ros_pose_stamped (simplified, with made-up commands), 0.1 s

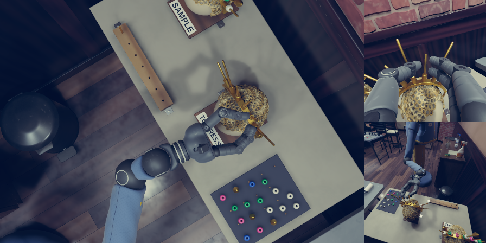R 681 -917 277, 38 -92 -6, -89 -34 -29, 17, tips 0 -21 177, 15 19 178, -15 19 178. Base. Camera 574 -757 1520, 9 1 -100, -2 -100 -1
pose: {position: {x: 0.6811, y: -0.9167, z: 0.2770}, orientation: {x: 0.538, y: -0.493, z: 0.618, w: 0.292}}
gripper: {position: 0.0174}
thumb: {thumb_x: 0.0000, thumb_y: -0.0208, thumb_z: 0.1770}
index: {index_x: 0.0152, index_y: 0.0191, index_z: 0.1785}
middle: {middle_x: -0.0152, middle_y: 0.0191, middle_z: 0.1784}
base: {forward: 0.0000, left: 0.0000, turn_left: 0.000}

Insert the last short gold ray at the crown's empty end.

pose: {position: {x: 0.6820, y: -0.8764, z: 0.2714}, orientation: {x: 0.545, y: -0.478, z: 0.627, w: 0.286}}
gripper: {position: 0.0173}
thumb: {thumb_x: 0.0000, thumb_y: -0.0209, thumb_z: 0.1769}
index: {index_x: 0.0152, index_y: 0.0192, index_z: 0.1784}
middle: {middle_x: -0.0152, middle_y: 0.0195, middle_z: 0.1783}
base: {forward: 0.0001, left: 0.0000, turn_left: 0.000}
